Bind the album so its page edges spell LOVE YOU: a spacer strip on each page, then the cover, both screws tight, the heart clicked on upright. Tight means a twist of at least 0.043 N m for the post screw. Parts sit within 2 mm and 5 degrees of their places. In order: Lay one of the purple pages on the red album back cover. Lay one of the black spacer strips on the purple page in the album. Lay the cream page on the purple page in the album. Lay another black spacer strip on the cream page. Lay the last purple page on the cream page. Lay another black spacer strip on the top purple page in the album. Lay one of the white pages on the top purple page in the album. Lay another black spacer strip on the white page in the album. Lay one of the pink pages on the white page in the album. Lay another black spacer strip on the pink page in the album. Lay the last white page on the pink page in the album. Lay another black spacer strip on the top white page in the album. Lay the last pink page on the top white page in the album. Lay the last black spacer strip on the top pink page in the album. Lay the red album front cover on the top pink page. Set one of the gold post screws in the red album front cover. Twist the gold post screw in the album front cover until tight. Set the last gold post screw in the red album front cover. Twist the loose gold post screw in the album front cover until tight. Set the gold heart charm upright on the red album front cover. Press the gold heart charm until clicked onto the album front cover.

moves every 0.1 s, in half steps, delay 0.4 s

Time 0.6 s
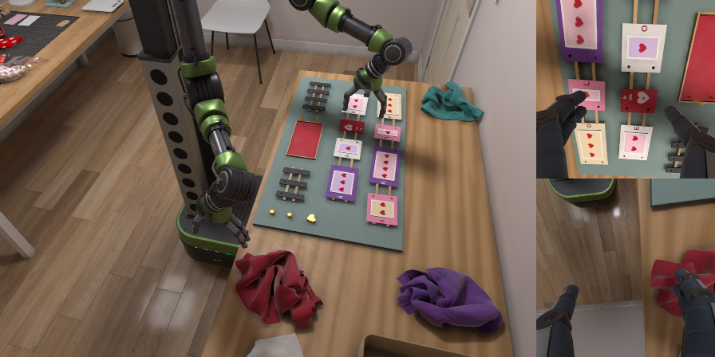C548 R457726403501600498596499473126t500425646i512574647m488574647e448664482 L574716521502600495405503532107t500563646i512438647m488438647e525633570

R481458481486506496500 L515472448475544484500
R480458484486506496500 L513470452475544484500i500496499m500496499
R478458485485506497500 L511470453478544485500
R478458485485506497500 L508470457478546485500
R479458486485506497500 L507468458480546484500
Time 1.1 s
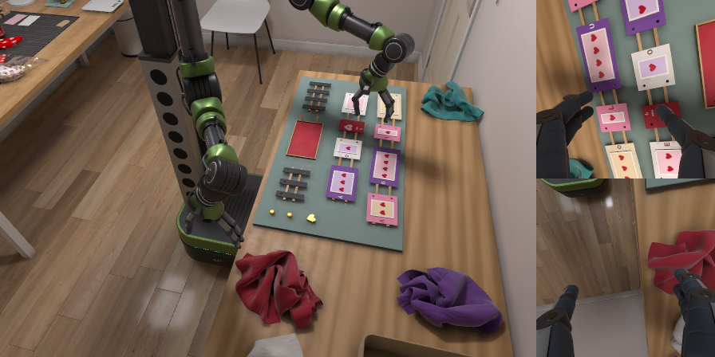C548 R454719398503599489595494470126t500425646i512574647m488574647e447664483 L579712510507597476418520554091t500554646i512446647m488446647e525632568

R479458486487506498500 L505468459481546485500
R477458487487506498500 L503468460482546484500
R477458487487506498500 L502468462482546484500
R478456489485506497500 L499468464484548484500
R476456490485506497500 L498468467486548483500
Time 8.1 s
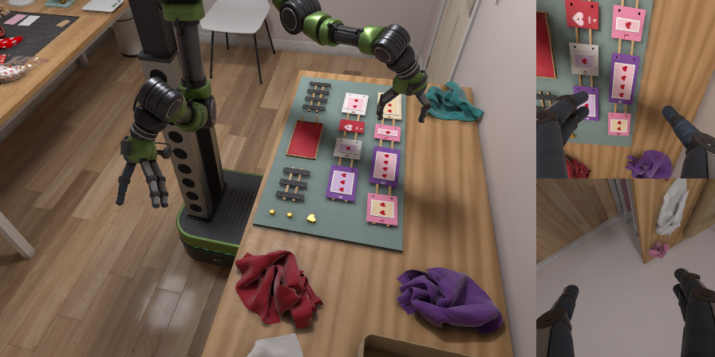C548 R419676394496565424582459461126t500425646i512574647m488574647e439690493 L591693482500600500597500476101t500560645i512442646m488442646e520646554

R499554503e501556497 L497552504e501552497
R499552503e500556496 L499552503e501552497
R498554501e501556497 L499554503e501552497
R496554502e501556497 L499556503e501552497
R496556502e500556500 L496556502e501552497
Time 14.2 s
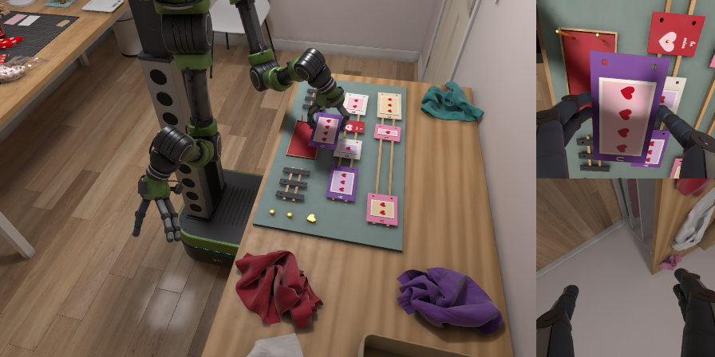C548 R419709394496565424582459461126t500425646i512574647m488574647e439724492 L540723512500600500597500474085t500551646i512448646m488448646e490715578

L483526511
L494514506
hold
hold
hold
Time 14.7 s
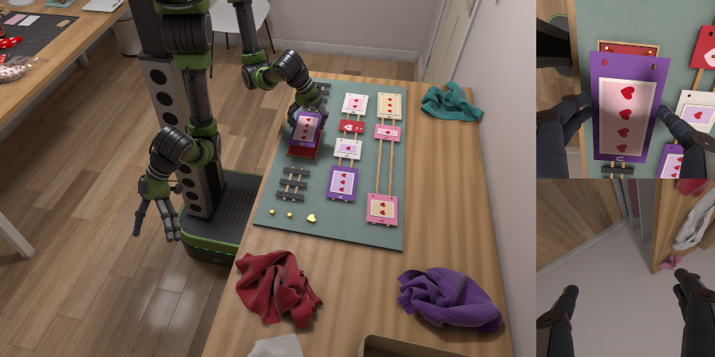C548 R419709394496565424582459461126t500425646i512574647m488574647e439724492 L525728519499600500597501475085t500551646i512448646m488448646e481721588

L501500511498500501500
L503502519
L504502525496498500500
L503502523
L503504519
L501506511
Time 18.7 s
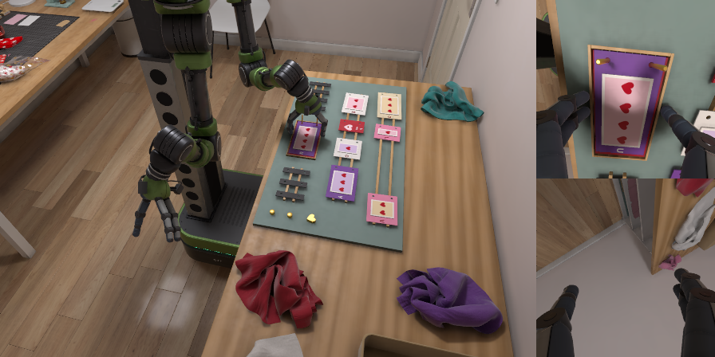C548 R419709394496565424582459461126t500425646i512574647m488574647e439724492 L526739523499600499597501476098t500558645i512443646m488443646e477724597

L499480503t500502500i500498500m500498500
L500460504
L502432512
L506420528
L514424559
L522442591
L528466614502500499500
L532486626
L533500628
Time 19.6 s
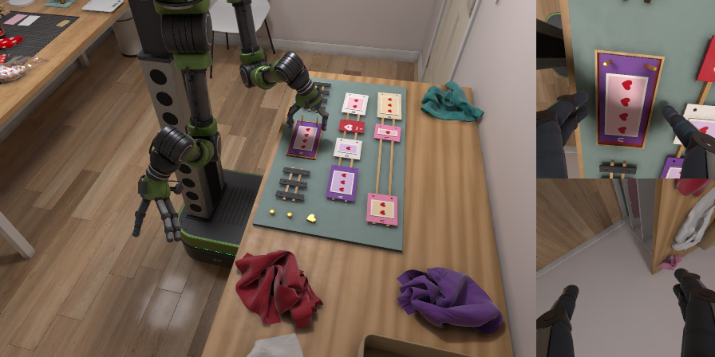C548 R419709394496565424582459461126t500425646i512574647m488574647e439724492 L527731524499600498597501476101t500560646i512442646m488442646e479723594

L530512622502500499500
L526524607
L519532585
L514536559502500499500
L507534535
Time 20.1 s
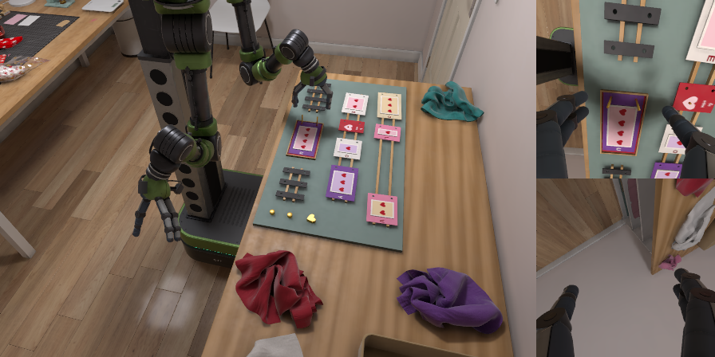C548 R419708394496565424582459461126t500425646i512574647m488574647e439724492 L532724545499600499597500476101t500560646i512442646m488442646e478725603

L503524519
L500514509
hold
hold
hold
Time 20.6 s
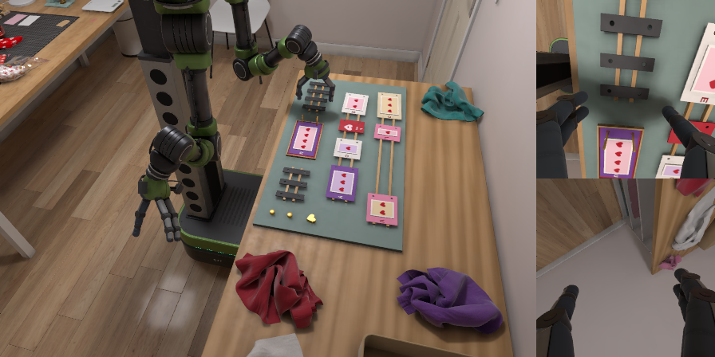C548 R419709394496565424582459461126t500425646i512574647m488574647e439724492 L536730561499600499597501475101t500560646i512442646m488442646e471726614

hold
hold
hold
L500500500
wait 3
L497512504
L496524505502500499500
L494536506
L493540504
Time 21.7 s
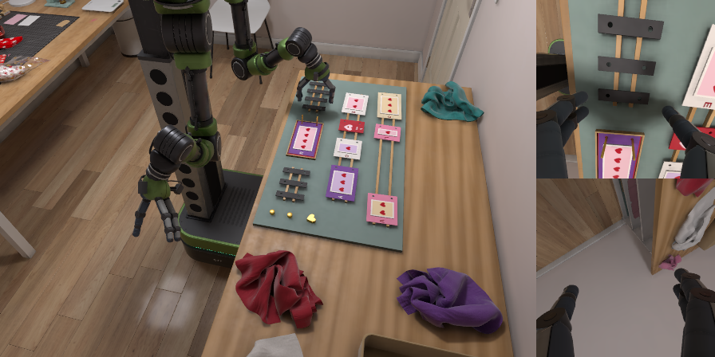C548 R419709394496565424582459461126t500425646i512574647m488574647e439724492 L537732561499600500597500476101t500560646i512442646m488442646e470726615

L495538503499500498500
L496534502
L499526503
L499518503
hold
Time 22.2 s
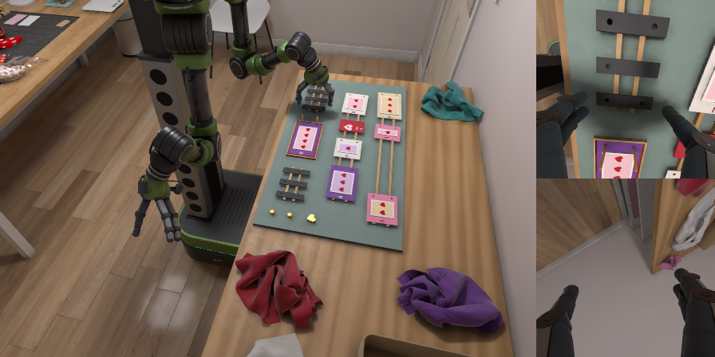C548 R419709394496565424582459461126t500425646i512574647m488574647e439724492 L536736562500600501597500476101t500560646i512442646m488442646e467726617

hold
hold
Lt500496500i500505500m500505500
Lt500489500i500506500m500506500
Lt500490500i500506500
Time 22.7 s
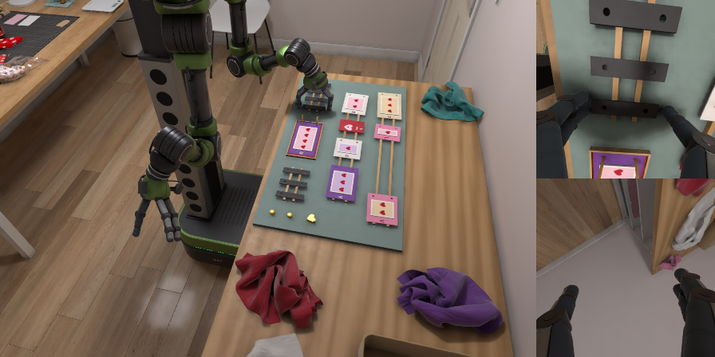C548 R419709394496565424582459461126t500425646i512574647m488574647e439724492 L536742562500600500597500475101t500560646i512442646m488442646e465726620

Lt500495500i500506500m500506500
Lt500501500i500502501m500506501
Lt500498500i500502501m500502501
Lt500493500i500504501m500503501
Lt500489500i500507500m500505500
Lt500489500i500508500m500507500
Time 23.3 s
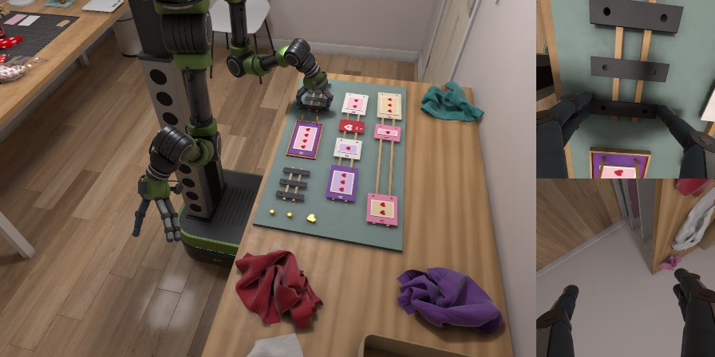C548 R419709394496565424582459461126t500425646i512574647m488574647e439724492 L536742562500600500597500476088t500551645i512446646m488446646e465726620

Li500509500m500508500
hold
hold
L501486502
L500470500
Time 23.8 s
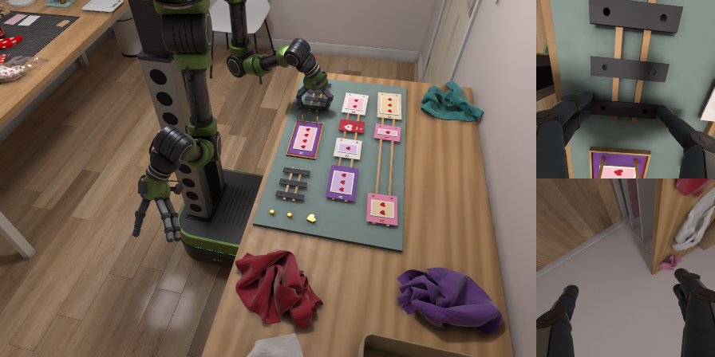C548 R419709394496565424582459461126t500425646i512574647m488574647e439724492 L536742562500600500597500476085t500550645i512447646m488447646e465726620

L498442496
L495422487
L488414461
L482420433
L473444405501502502500
L470470391
L470496394
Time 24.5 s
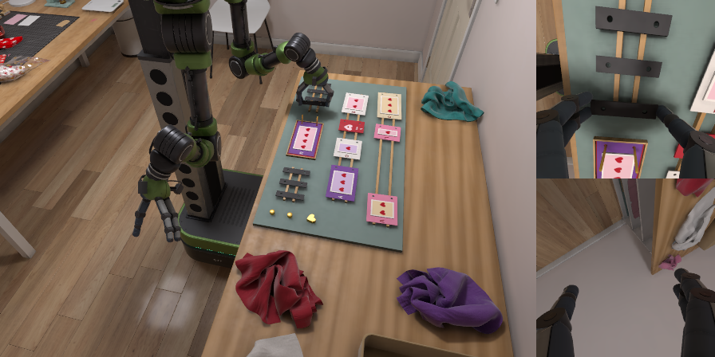C548 R419708394496565424582459461126t500425646i512574647m488574647e439724492 L536735561501600500597499476085t500550645i512448646m488447646e468726617

L475512409
L481524435
L488528461
L493522483
L497512495
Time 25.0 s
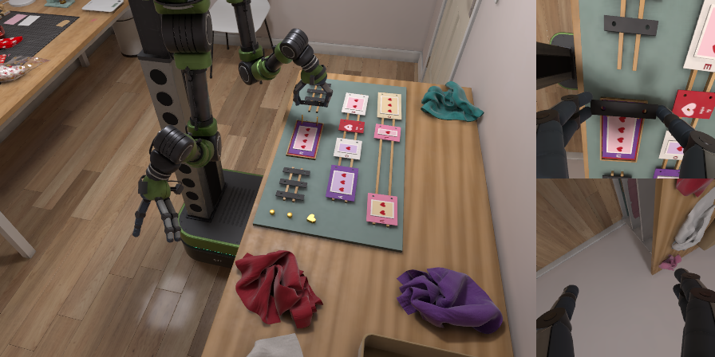C548 R419709394496565424582459461126t500425646i512574647m488574647e439724492 L532724543500600501597500475085t500550645i512448646m488447646e478725602

hold
L498500501
hold
hold
L500500509
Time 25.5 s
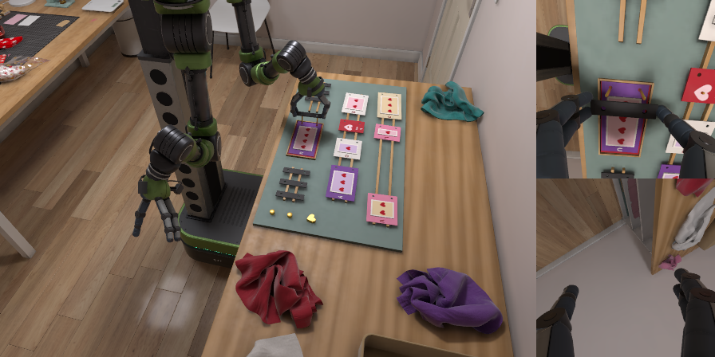C548 R419709394496565424582459461126t500425646i512574647m488574647e439724492 L529729535500600501597500475085t500550645i512448646m488447646e478724599

L504502516
L504504520498500501500
L504506520
L501506515
L500506509
L500508504
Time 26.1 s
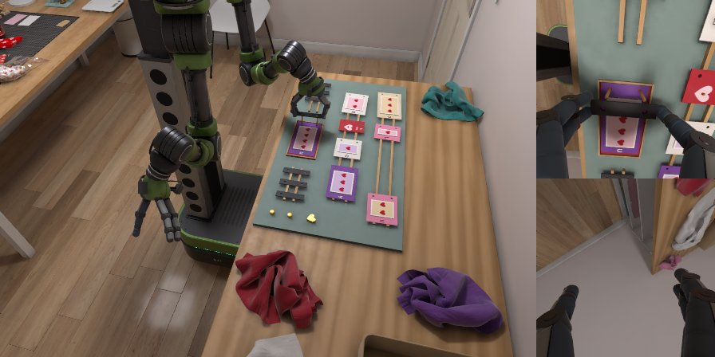C548 R419709394496565424582459461126t500425646i512574647m488574647e439724492 L530729535500600500597500475085t500550645i512448646m488447646e478724600

L499510503
L499510503
L499510503
hold
L499504503
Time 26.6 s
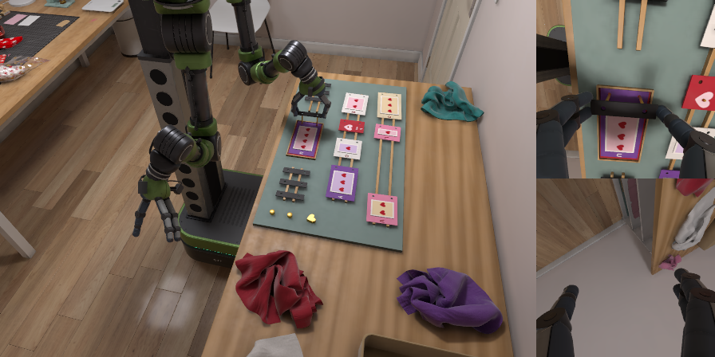C548 R419709394496565424582459461126t500425646i512574647m488574647e439724492 L530731537499600500597501475085t500550645i512448646m488447646e477725602

hold
hold
hold
L499506503
L499512503
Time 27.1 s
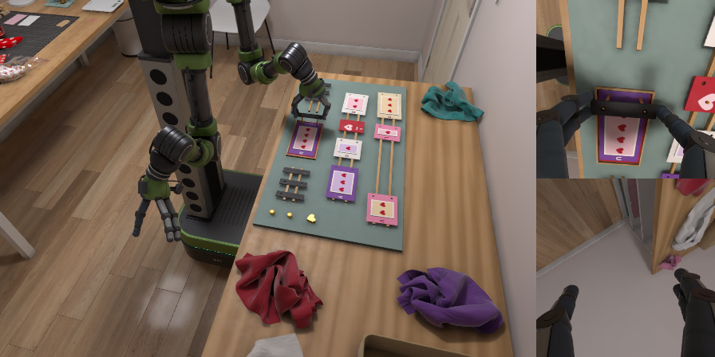C548 R419709394496565424582459461126t500425646i512574647m488574647e439724492 L530732537499600500597501475085t500550645i512448646m488447646e476725603

L497518504
L496518502
L498520501
L498520501
L498520501
L498518501
L497514499
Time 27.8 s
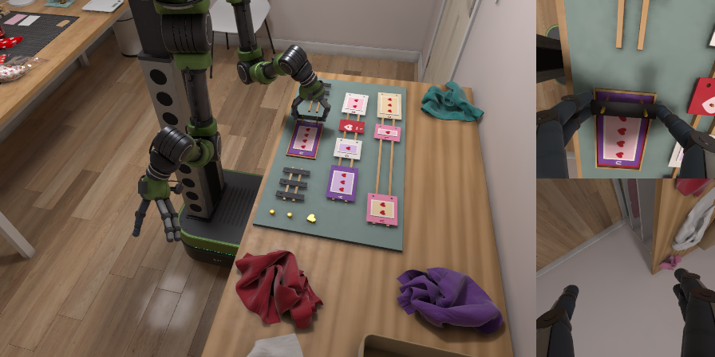C548 R419709394496565424582459461126t500425646i512574647m488574647e439724492 L530735538499600500597501475085t500550645i512448646m488447646e475725604

hold
L498502501
Lt500493500i500506500m500506500
Lt500498500i500502500m500502500
Lt500501500i500499500m500499500
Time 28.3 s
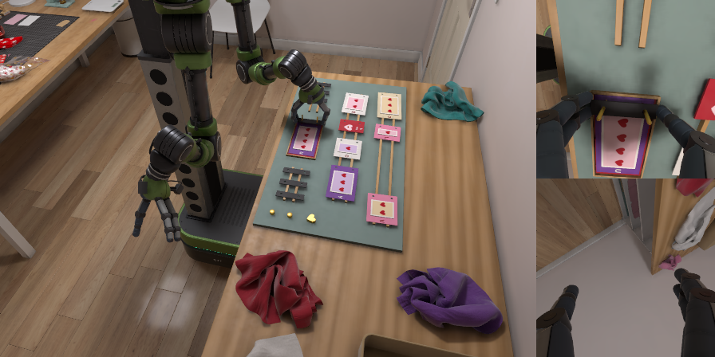C548 R419709394496565424582459461126t500425646i512574647m488574647e439724492 L530739537499600500597501475085t500550645i512448646m488447646e474725606

Lt500502500i500498500m500498500
Lt500503500i500497500m500497500
Lt500504500i500496500m500496500
Lt500506500i500496500
Li500499500m500499500
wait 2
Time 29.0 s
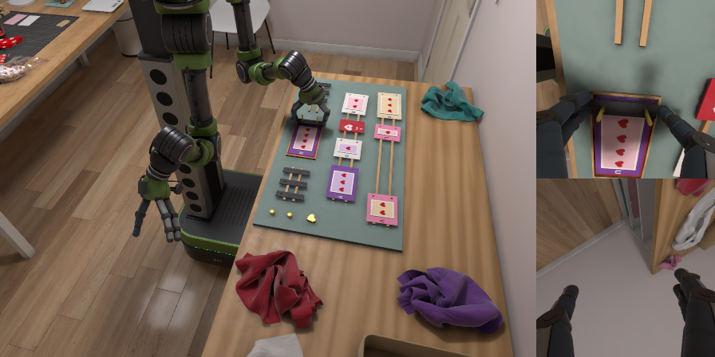C548 R419709394496565424582459461126t500425646i512574647m488574647e439724492 L530739537499600500597501475091t500553645i512445646m488445646e474725606

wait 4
L499476503t500502500i500499500m500499500
L502452504
L515422508
L534408513
L570418524
L602440533
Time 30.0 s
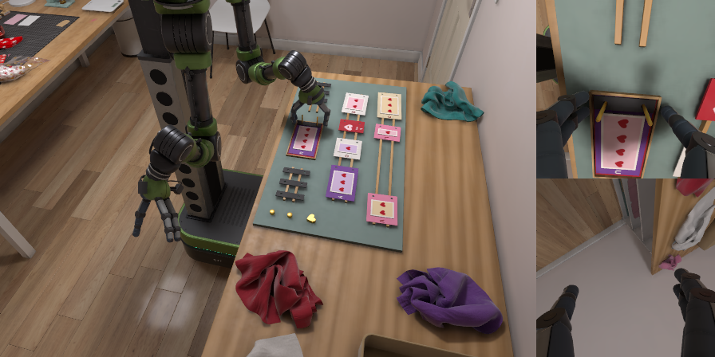C548 R419709394496565424582459461126t500425646i512574647m488574647e439724492 L530739537499600500597501475098t500558645i512443646m488443646e474725606

L627466540500498500500
L638484544
L643494545
L643498545501498497500
L644498547
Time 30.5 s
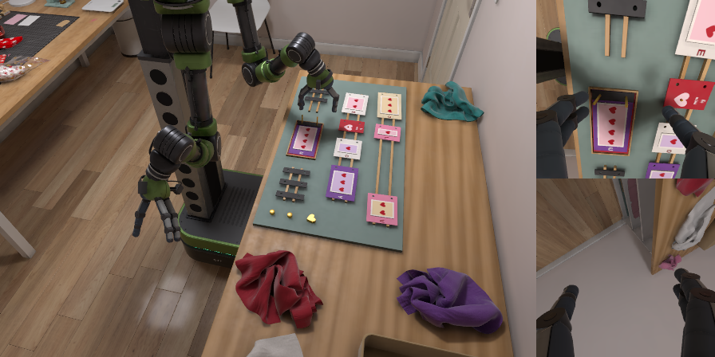C548 R419709394496565424582459461126t500425646i512574647m488574647e439724492 L539724540499600500597501475100t500560645i512442646m488442646e483723597

L643498545
L644498547499498498500
L643500545499496498500
L641506546
L636512545
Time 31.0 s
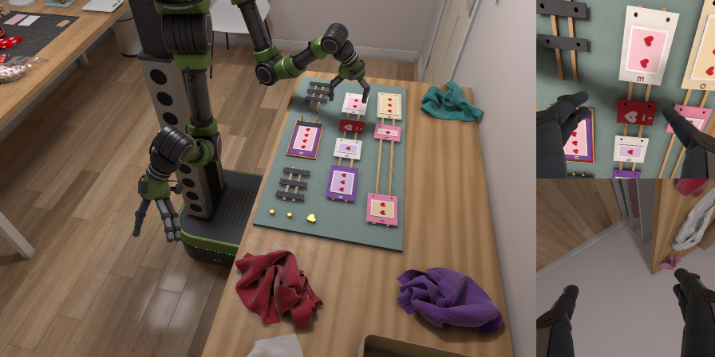C548 R419709394496565424582459461126t500425646i512574647m488574647e439724492 L567722548499600500597501476100t500560645i512442646m488442646e497719594

L619526538
L597538532499498498500
L564544522
L536544512
L516530505
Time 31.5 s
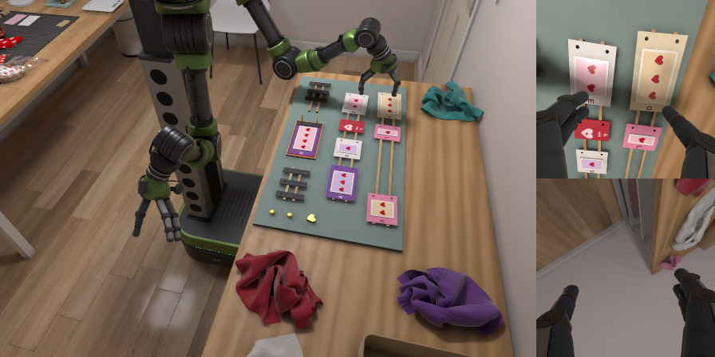C548 R419709394496565424582459461126t500425646i512574647m488574647e439724492 L596723557499600500597501478100t500560645i512442646m488442646e514712594

hold
hold
hold
hold
hold
